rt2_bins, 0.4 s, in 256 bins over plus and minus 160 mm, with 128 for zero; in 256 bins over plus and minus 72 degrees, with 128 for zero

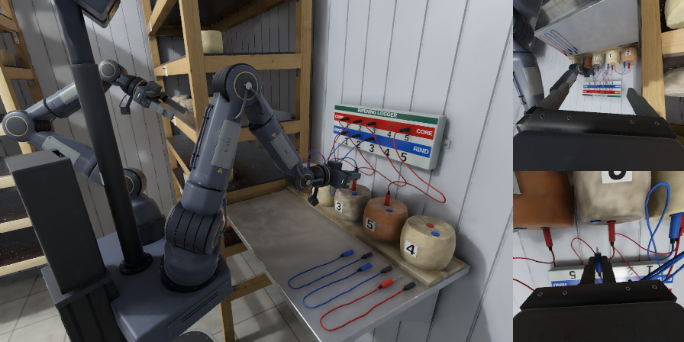R 573 -363 1072, 91 -36 -19, 36 93 -1, 12. L 230 104 1292, 52 -63 -58, 77 64 0, 110. Base. Camera -213 -681 1404, 67 65 -36, 68 -73 -5

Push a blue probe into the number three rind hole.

0 130 128 107 128 127 128 255 128 128 128 128 128 128 0 128 128 128
